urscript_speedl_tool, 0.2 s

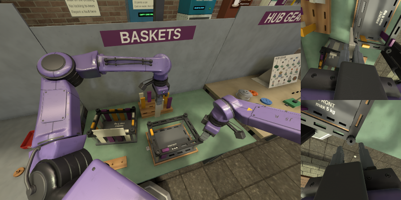R 281 488 239, 0 100 -1, 66 1 75, 38. L 45 395 384, 1 100 0, 27 0 -96, 13. Base. Camera 1510, 0 71 71, 100 0 0

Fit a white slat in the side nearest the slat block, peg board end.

speedl(in_tool([0.000, 0.000, 0.000, 0.00, 0.00, 0.00]), a=5) # right
rq_move(152) # right
speedl(in_tool([-0.042, 0.056, 0.042, 0.00, 0.00, 0.00]), a=5) # left
rq_move(255) # left
set_base([0.000, 0.000, 0.00])
